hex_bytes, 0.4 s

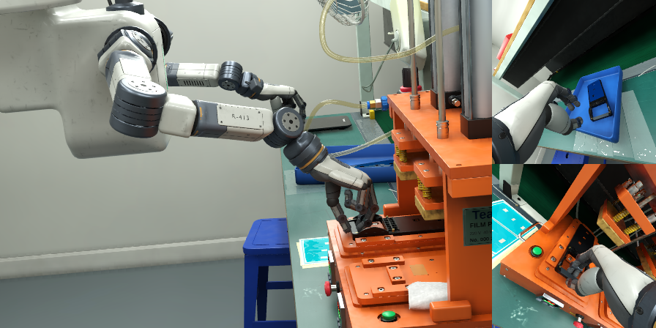R 144 496 1399, 4 100 -6, 100 -4 2, 7, tips 16 35 124, 24 57 125, 7 57 125, -10 43 56, -22 41 51. L 85 461 2163, 31 94 13, -87 33 -35, 20, tips 15 -29 125, 24 -65 126, 6 -64 125, -10 -40 66, -21 -39 60. Camera 630, -3 25 97, 99 10 0

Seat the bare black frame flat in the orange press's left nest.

7F47F67D97C3810805FFF800800800800800800800800800800800800800800800800800800800800800C9A800800800800800800800800800800800800800800800
